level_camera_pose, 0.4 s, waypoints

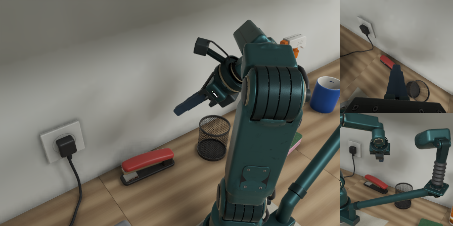R 27 431 549, -59 75 30, 43 -2 90, 0. Camera 641, 0 63 78, 100 -1 0
R507608387441575530543498590000

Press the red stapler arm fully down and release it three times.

R487624383436572526537499593000
